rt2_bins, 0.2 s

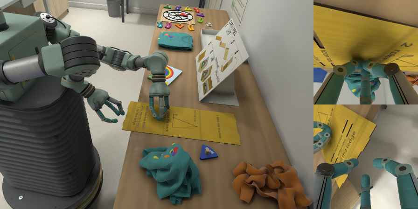R 422 13 6, 71 3 -71, -70 -3 -71, 32, tips 0 -24 147, 21 12 147, -21 12 147. L 605 35 14, 20 -60 -78, 71 63 -30, 0, tips 0 1 143, 2 -9 146, -7 -5 148. Base. Camera 654 -645 693, -8 74 -67, 98 16 7

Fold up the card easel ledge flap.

0 128 128 128 128 128 128 197 128 128 128 128 128 128 128 128 128 128 128 128 128 128 128 194 128 128 128 128 128 128 128 128 128 128 128 128
